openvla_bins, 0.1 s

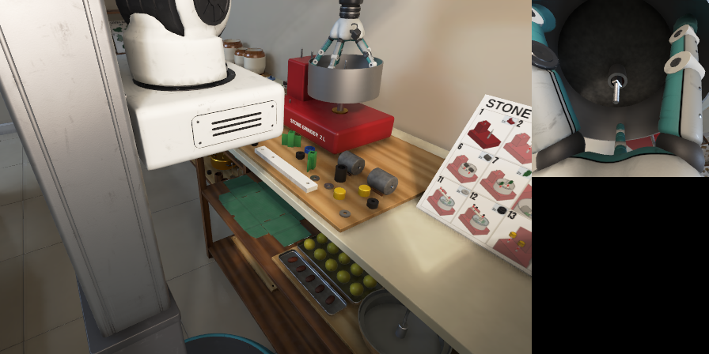R 247 -347 1074, 0 85 53, -61 -42 67, 158, tips 0 -110 130, 99 -32 141, 58 79 144, -58 80 144, -101 -33 138. Base. Camera 1347, 0 -85 -53

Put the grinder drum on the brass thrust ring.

129 131 130 128 128 128 255 128 128 128 128 128 128 128 128 128 128 128 128 128 128 128 128 128 128
